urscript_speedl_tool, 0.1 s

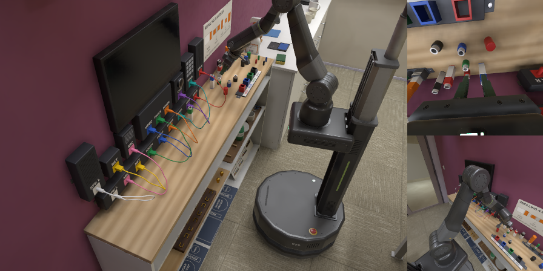R 112 997 1647, -39 90 18, -42 0 -91, 29. Base. Camera 1113, 0 67 74, 100 0 0

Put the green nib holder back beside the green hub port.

speedl(in_tool([-0.041, -0.095, 0.115, 0.00, 0.06, -0.01]), a=5)
rq_move(188)
set_base([0.000, 0.000, 0.00])
